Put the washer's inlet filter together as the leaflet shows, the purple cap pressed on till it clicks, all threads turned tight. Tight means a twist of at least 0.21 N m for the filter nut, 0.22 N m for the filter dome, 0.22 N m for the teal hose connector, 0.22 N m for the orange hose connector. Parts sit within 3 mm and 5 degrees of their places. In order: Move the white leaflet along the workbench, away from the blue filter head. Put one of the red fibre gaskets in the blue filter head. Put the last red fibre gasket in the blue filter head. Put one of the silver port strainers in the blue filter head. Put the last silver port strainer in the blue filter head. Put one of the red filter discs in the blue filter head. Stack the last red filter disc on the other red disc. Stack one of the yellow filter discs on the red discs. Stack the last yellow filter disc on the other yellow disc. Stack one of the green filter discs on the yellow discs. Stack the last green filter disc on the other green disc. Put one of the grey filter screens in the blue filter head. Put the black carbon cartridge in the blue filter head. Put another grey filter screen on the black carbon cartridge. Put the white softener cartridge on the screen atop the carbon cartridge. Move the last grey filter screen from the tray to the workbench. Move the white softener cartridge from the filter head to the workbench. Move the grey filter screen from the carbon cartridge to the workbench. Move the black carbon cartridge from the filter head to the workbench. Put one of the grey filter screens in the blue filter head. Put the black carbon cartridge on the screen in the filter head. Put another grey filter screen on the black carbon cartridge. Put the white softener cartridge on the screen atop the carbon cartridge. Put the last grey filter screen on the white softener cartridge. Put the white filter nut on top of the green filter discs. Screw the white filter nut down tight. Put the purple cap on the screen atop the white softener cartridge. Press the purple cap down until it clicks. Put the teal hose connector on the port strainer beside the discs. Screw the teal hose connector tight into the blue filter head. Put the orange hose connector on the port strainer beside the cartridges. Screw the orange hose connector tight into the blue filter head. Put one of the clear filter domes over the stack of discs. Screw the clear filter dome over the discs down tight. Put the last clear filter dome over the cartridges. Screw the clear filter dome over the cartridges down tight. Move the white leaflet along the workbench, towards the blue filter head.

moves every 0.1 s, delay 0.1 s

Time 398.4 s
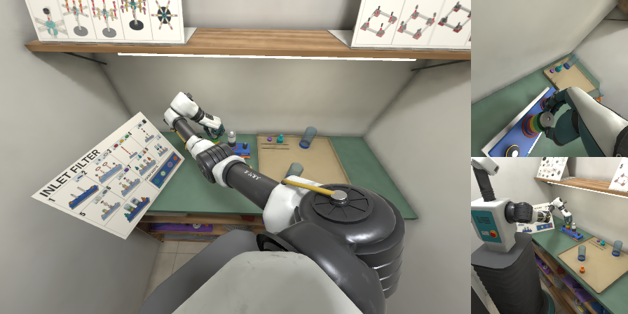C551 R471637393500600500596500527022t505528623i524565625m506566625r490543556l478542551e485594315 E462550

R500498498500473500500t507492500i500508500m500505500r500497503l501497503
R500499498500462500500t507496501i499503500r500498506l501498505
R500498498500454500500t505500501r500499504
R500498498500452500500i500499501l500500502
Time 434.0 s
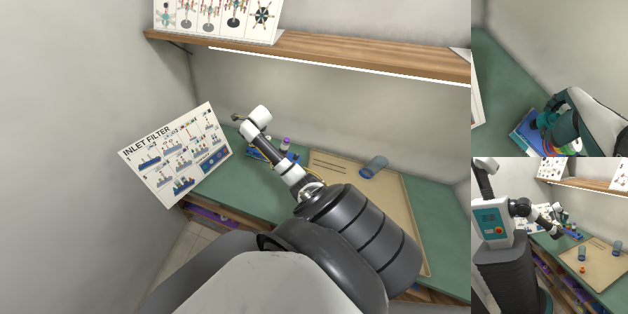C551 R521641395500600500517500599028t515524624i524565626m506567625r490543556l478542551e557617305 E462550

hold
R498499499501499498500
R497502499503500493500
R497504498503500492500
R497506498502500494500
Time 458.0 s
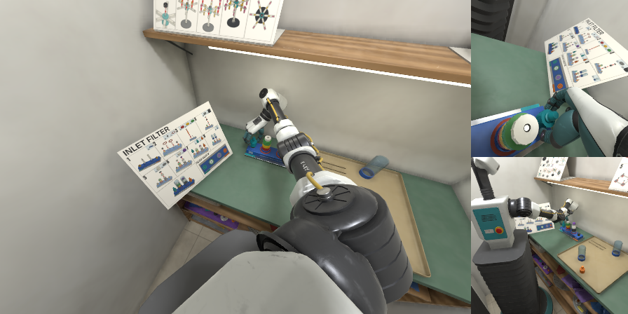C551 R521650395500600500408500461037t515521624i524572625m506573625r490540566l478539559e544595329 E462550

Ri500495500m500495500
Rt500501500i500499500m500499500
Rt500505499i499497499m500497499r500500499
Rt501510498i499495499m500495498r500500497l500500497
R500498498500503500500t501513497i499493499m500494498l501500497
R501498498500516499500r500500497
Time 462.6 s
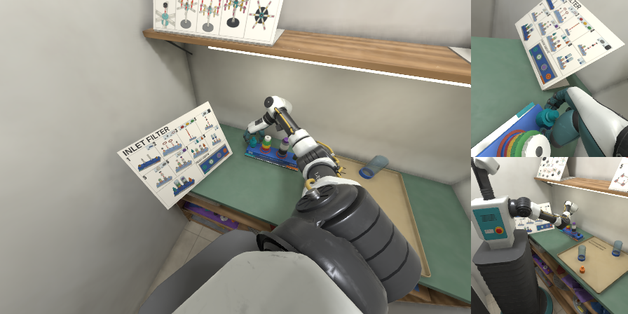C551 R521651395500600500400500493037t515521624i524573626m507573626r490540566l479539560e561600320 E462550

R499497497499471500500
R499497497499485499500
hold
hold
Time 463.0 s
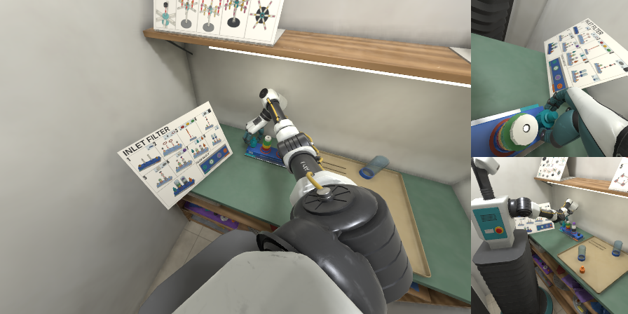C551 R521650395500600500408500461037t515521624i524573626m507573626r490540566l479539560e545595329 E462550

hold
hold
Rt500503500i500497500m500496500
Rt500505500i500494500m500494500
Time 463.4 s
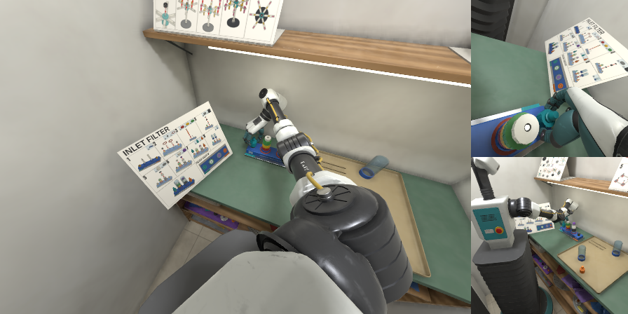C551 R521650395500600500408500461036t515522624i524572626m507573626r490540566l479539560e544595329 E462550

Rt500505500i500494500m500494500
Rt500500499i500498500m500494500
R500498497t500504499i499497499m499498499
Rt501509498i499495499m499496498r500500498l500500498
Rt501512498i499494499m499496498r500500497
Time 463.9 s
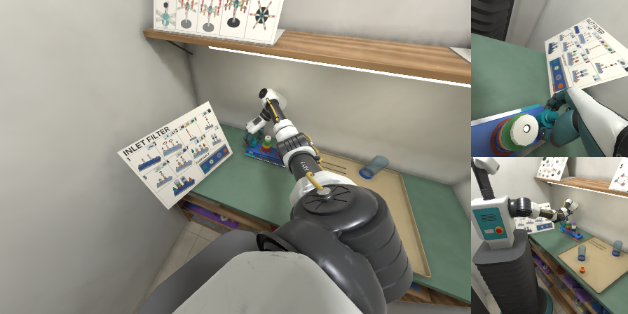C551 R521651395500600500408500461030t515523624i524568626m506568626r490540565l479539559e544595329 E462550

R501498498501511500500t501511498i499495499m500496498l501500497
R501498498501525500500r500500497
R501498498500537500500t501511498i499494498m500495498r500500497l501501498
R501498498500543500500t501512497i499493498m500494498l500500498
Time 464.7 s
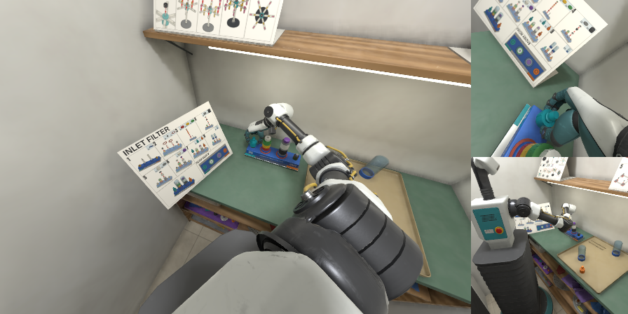C551 R521651395501600500411501546028t514526624i524569626m506569626r490540558l479540553e574600312 E462550

R499498499500543500500
R499498499500542500500r499501499l500501499
R499498499501545500500
R500498499501550500500
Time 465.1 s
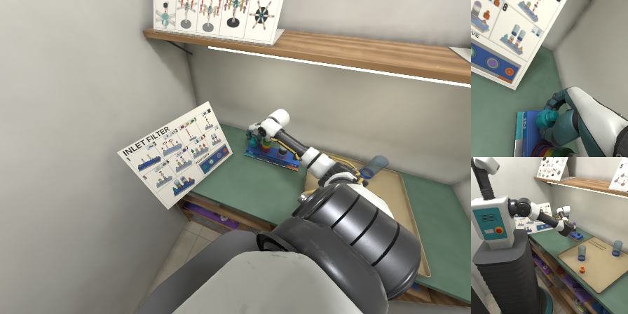C551 R521651395500600499451500587028t514525624i524568625m506568625r490542557l478541552e575606305 E462550

R500498499501553499500t503512497r500501499l500501499
R500498500500554499500
R499498500500553499500
R499497500500552499500
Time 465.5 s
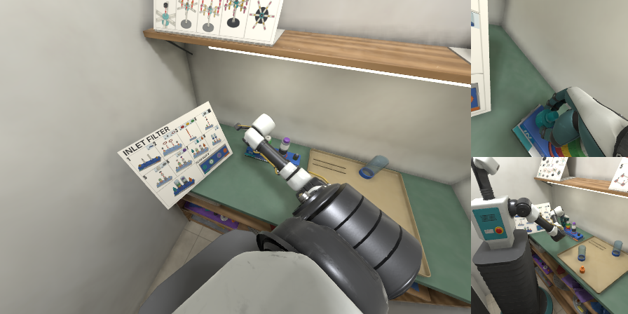C551 R521651395499600500520500598028t515524624i524568625m506567625r490542556l478542551e556620301 E462550

R499497499500539499500
R499497499500520499500
hold
Rt502511498i499495499m500496498r500501500
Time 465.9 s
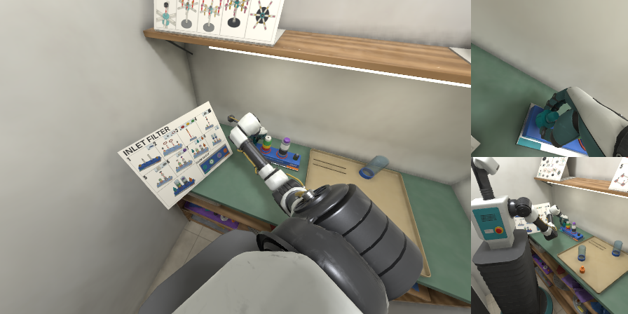C551 R522651395500600500552500585028t515524624i524567625m506567625r490542556l478542551e544623303 E462550

Rt502510498i499496499
Rt501512498i499495499
Rt501510498i499496499m500496499
R500497500
hold
Ri499495499
Rt502512498
Rt502513497i499494498m500495498
Rt502514497
Rt501509498i499496499m500496499
R500497499500499500500t500502500i500499500m500499500
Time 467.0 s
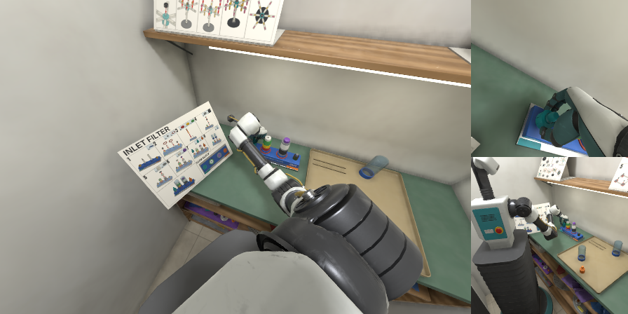C551 R521651395500600500552500585028t515524624i524567625m507567625r490543556l478542551e543623303 E462550

R500497499500498500500t500498500i500502500m500502500
R500498499500495500500t500497500i500504500m500504500
R500498499500488500500t500497500i500504500m500504500
R501499499500469500500m500503500
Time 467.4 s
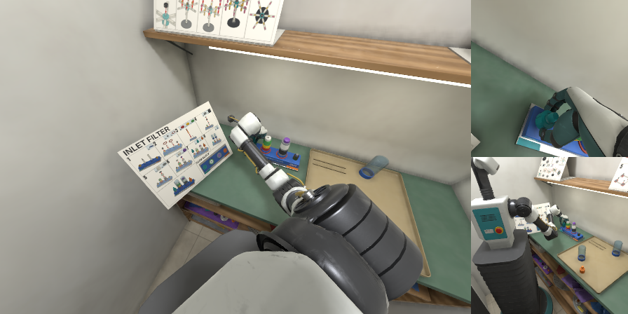C551 R521650395500600500546500589036t514520625i524571625m507571626r490543556l478542551e546622303 E462550

R500499499500451500500
R500498498500442500500t501500500i500502500m500501500r500498502l500499502
R500497498500441501500i500501500r500497504
R499497498500446501500t500501500r500498507l501498505
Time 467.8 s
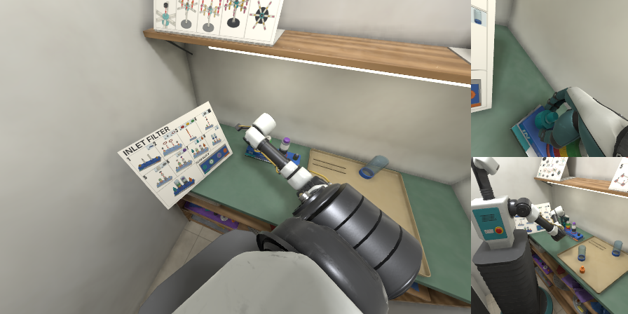C551 R521651395501600499477501597038t515520625i524573625m507573626r490541558l478541552e568613303 E462550

R499498499500451501500t500501500l501497504
R499498499500455501500r500500504l501499505
R499498500500458501500r500500502l500499504
R499498500500458501500r500500502l500500502
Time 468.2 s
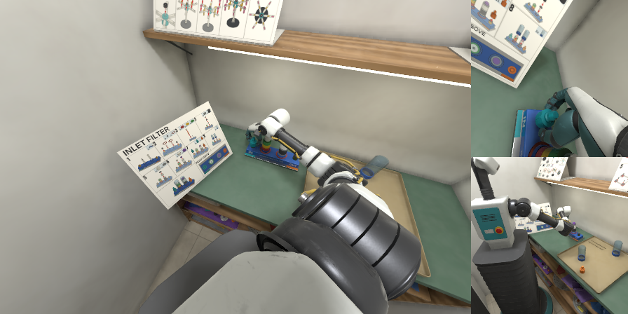C551 R521651395501600500429501571037t515520625i524573625m507573626r490540564l479539557e576603307 E462550

R499498499500457501500r500500502l500500501
R499498499500456501500
R499498499500455501500
R499498499500456501500
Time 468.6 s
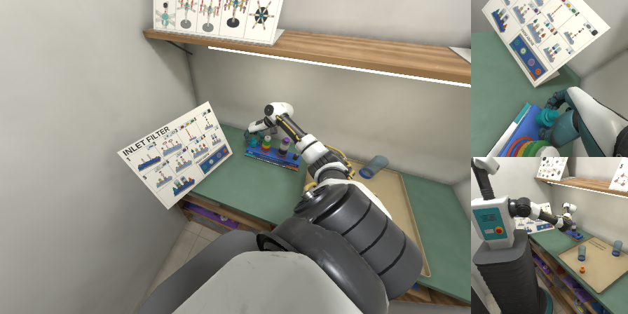C551 R522651395500600500401500512037t515520625i524573625m507573626r490540566l478539559e564601318 E462550

R498498499500459500500
R499498498500462499500
R499497497499473499500
hold
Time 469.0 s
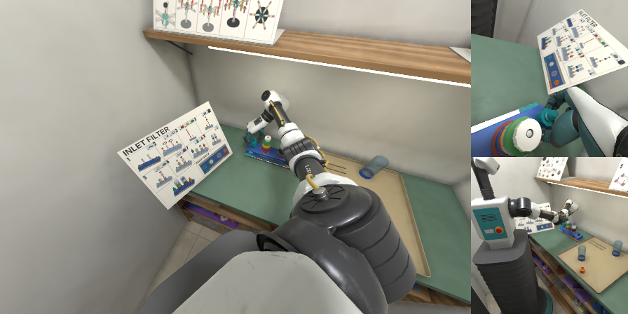C551 R521651395499600500406500467037t515520625i524573625m507573626r490540566l478539559e549597326 E462550

R500497497500497499500
hold
hold
Rt500506500i500495500m500494500
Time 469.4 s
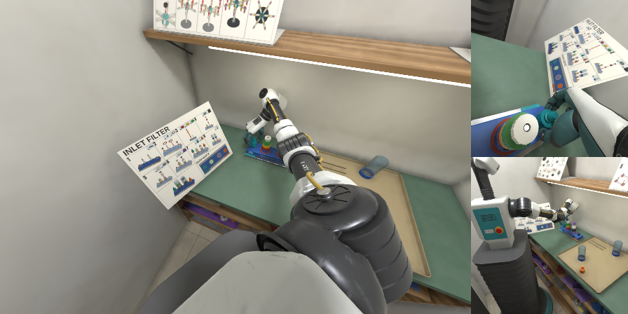C551 R521650395500600500408500461037t515520625i524573625m507573626r490540566l478539559e544595329 E462550

hold
Rt500506500i500495500m500494500
R500498498t500502499i500499499m500499499
Rt500507498i499497499m500497498r500500499
Rt501512497i499495499m499495498r500500497l501500497
R500498498500505500500t501513497i499493499m499493498
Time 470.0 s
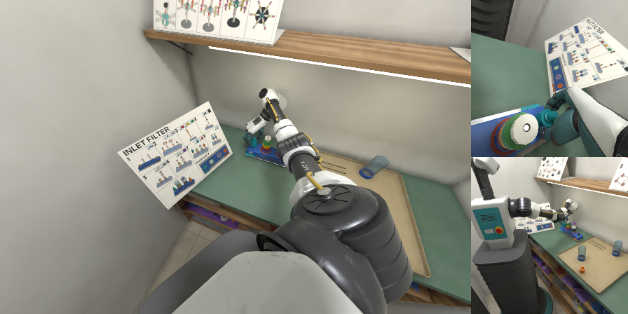C551 R521650395500600500408500462030t515524624i524570625m507568625r490540566l478539559e544595329 E462550

R501498498500518500500r500500497
R501498498501531500500t501513497r500500497l501501498
R501498498501539500500l501501498
R501498498500544500500r500500497l500500498
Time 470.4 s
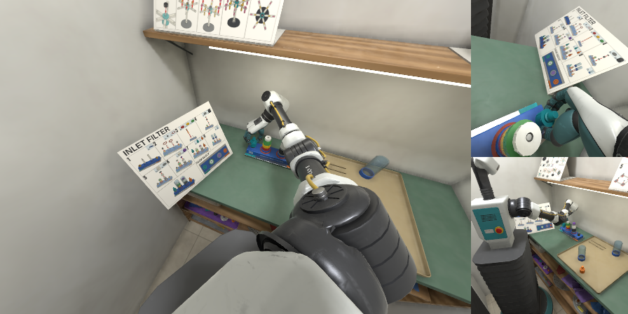C551 R522651395501600500402501482028t515526624i524569625m506567625r490540562l479539556e554599324 E462550

R500498498500547500500l500500498
R500498498500545500500i499493498r500501497l500500498
R499498498501542501500
R499498499501542501500t502512497l500501498
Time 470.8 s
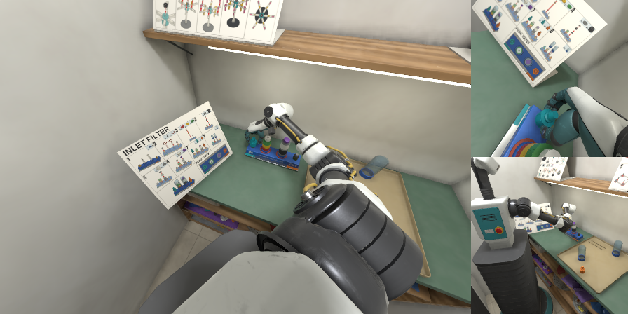C551 R521650395501600499408501540027t514526624i524569625m506568625r490540559l479540553e572600313 E462550

R499498499501542500500r499501498
R499498499500544500500
R499498499500547500500
R499498500500551500500r500502499l500501500
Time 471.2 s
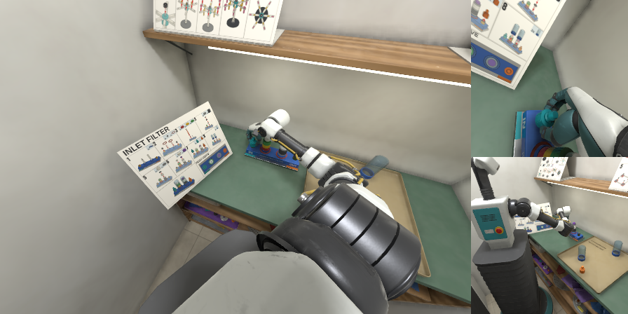C551 R521651395500600499451500587027t515526624i524569625m506567625r490542556l478541551e573608304 E462550

R499498500500553499500
R499498500500554499500
R499498500500554499500
R499498500500547499500
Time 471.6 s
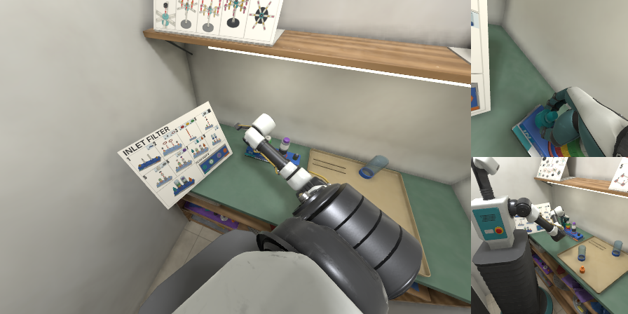C551 R521651395499600500511500599028t515525624i524568625m506566625r490543556l478542551e559619302 E462550

R499497500500529499500
R499497500500512499500
hold
hold
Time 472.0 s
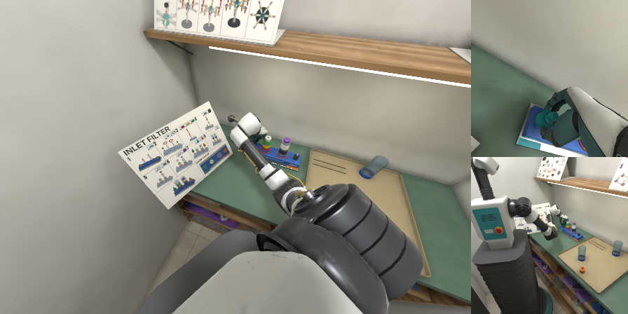C551 R522651395500600500552500585028t513524624i524567625m506566625r490543556l478542551e544623303 E462550

Rt502509498i499497499m500497499
R500498500500498500500t500502500i500499500m500499500
R500498500500495500500t500498500i500502500m500502500
R500498500500490500500t500497500i500504500m500504500
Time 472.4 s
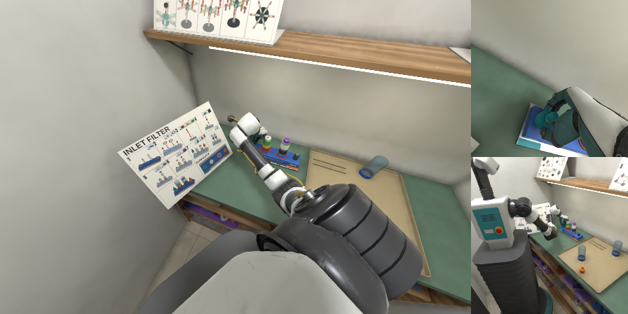C551 R522650395500600500551500586029t513523624i524568625m506567625r490543556l478542551e544623303 E462550

R500499499499473500500t500497500i500504500m500504500
R500499499499454500500i500502500
R500499498500443500500m500503500r500499501l500500501
R500498498500441501500t501500500r500498504l501498503
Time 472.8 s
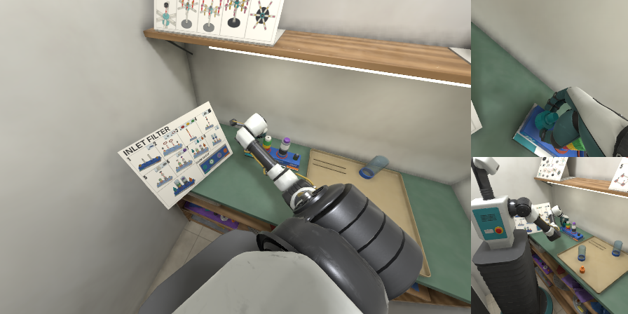C551 R522651395501600499520500598036t513520624i524571625m506571625r490543556l478542551e555620302 E462550

R499498498500445501500t501501500i500501500r500499503l500499503
R499497499500450501500t501501500r500498506l501498505
R498498499500454501500t501501500m501500500r500499504l500499503
R499498499500457501500r500500504l500500503
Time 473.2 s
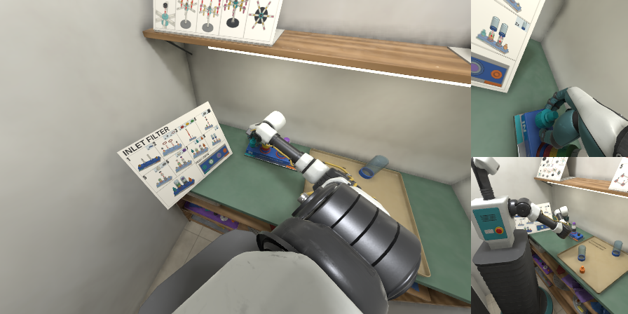C551 R521651395501600500443501582037t514520624i524572625m506573625r490541561l479540556e575604307 E462550

R500498500500458501500r500500502l500500502
R500497500500457501500r500500502
R499498500499455501500r500500502
R498498499499454501500r500500502l501500501
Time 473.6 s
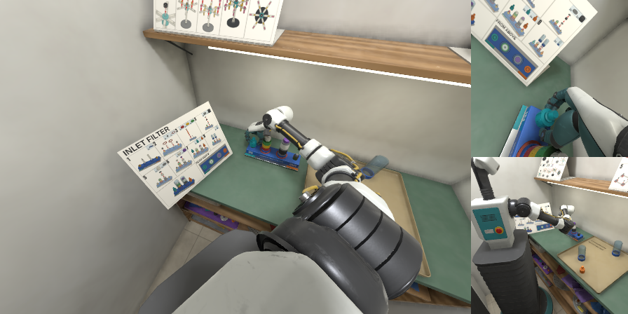C551 R522651395501600500407501538037t515521625i524572625m507573625r490541564l478539558e569601314 E462550

R498498499500456501500
R499497498500459500500i500500501
R500498498500461500500
R499497497500470500500
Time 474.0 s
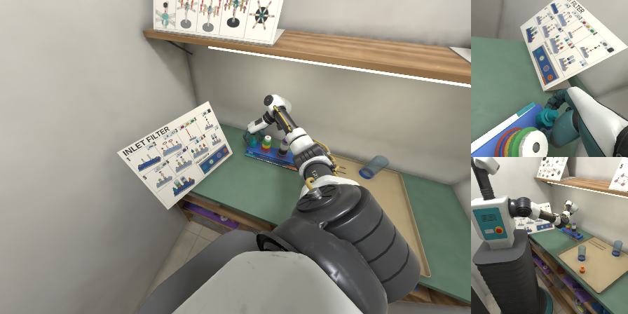C551 R522651395500600500402500481037t515521625i524573626m507573625r490541566l479539559e550598326 E462550

R498497497
hold
hold
hold
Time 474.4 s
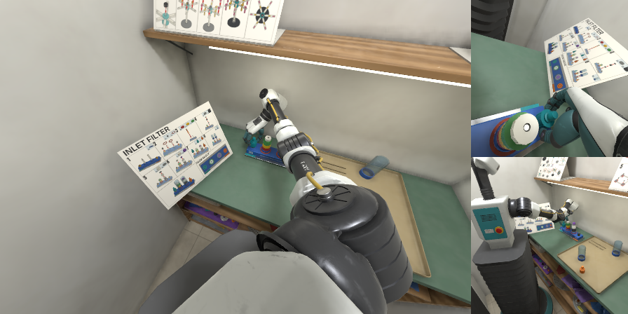C551 R521651395499600500408499462037t515521625i524573626m507573625r490541566l479539559e544595329 E462550

hold
R500498497
R500499497
hold
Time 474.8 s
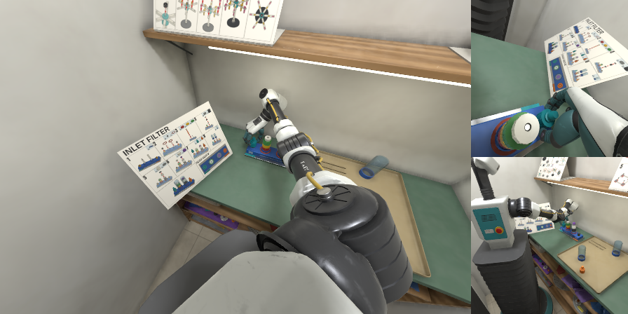C551 R521651395500600500408500462037t515521625i524573626m507573625r490541566l479539559e545595329 E462550

hold
hold
Rt500506500i500493500m500495500
hold
Rt500505500i500493499m500495500
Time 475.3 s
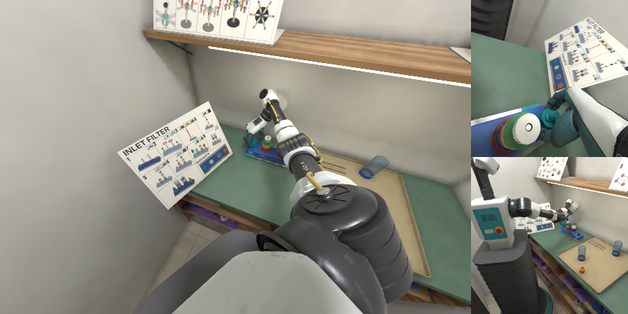C551 R521651395500600500408500462032t515524625i524570626m507570625r490541566l479539559e545595329 E462550

Rt500501500i500496499m500499500
Rt501507499i499495499m500497499r500500499
Rt501512497i499493498m499495498r500500497l500500497
R501498498500503500500t501514497i499491498m499494498
R501498498500515499500r500500497
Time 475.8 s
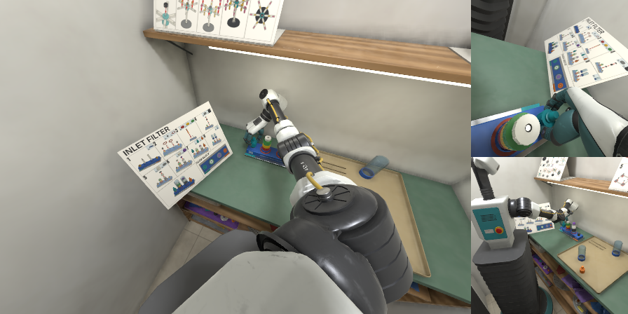C551 R521651395500600500407500463028t514526624i524568626m506569625r490541564l479540557e545595328 E462550

R501498498501528499500t502512497r500500497l501501498
R501498498501538500500l501501498
R501498498500544500500r500500497l500501498
R501498498500547500500
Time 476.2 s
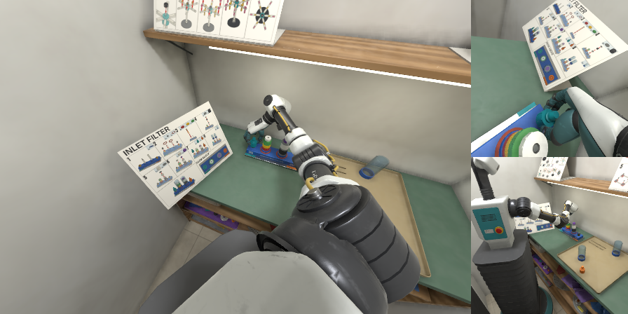C551 R522651395501600500400501500027t514527624i525569626m506568625r490541561l479540555e558600322 E462550

R500498498500545500500i498490497r500500497l500500498
R500498498501543501500
R500498498501541501500r500501498l500501498
R499497498501541500500
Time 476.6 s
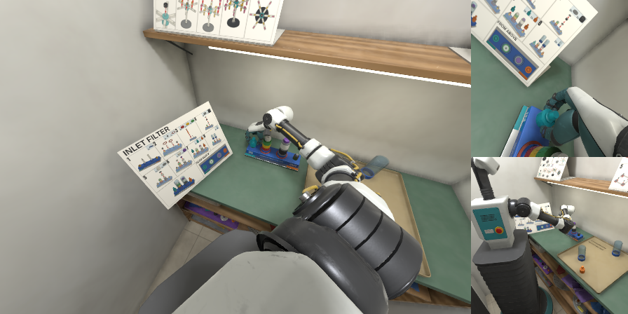C551 R522651395500600499417500556027t514526624i525569626m506568625r490541558l479541553e574601311 E462550

R499497499500542500500
R499498499500546500500r499501499l500500499
R500498499501550499500
R500497499501552499500t502510497i498491498m500496498
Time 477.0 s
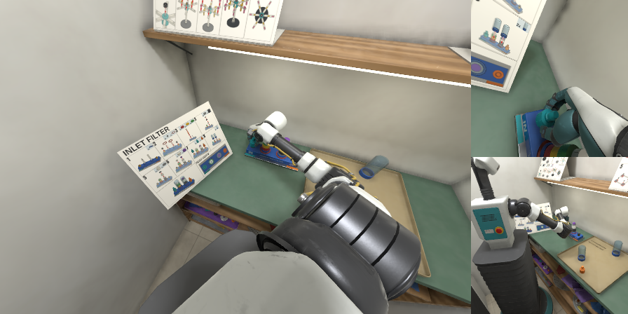C551 R521651395500600499471500596027t515526624i525568626m506568625r490542557l478542551e571611303 E462550

R500497500500553499500t501512497r500501499
R500497500500554499500t501510498m501497499
R500497499500551499500i498492498
R500497499501535499500t501513497
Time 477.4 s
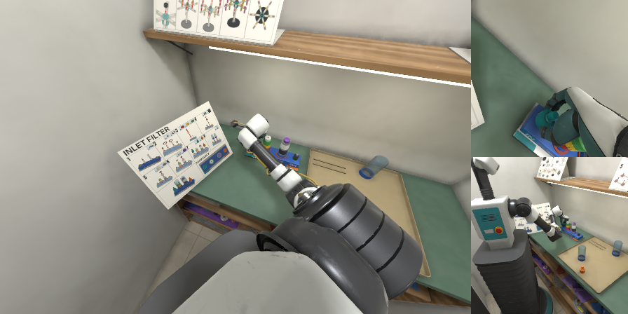C551 R522651395499600500540501592028t515525625i524568626m507567625r490543556l478542551e548622302 E462550

R500497499m500497499
Rt503514496
R501497499500500500500
hold
